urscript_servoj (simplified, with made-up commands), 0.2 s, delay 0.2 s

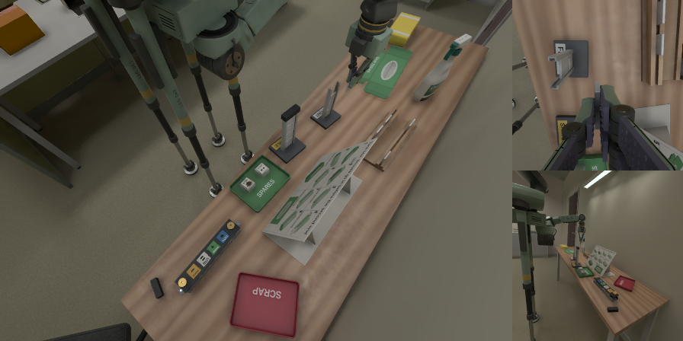R joints -87 111 67 113 62 101 -115, 585 163 237, 1 0 -100, 99 -15 1, 4. Torso joints 510. Base. Camera 745 -430 745, -33 34 -88, 78 63 -5
servoj([-1.5222, 1.9317, 1.1660, 1.9792, 1.0746, 1.7648, -2.0004])
rq_move(247)
set_torso([0.510])
set_base([0.000, 0.000, 0.0000])

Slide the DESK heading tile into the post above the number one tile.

servoj([-1.7069, 1.8858, 1.1340, 2.1129, 1.0662, 1.7604, -1.9285])
rq_move(255)
set_base([0.000, 0.000, 0.0001])
